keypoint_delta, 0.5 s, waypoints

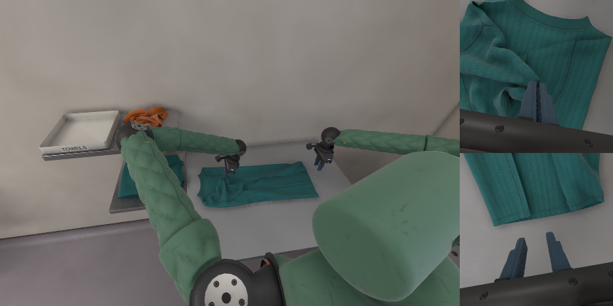R 499 829 813, 0 100 0, -11 0 99, 30. L -14 890 792, -31 95 -3, -11 0 99, 3. Base. Camera 966, 1 67 74, 100 -2 0

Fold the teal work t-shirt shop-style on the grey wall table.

R500500500 L498504510500500495499500504
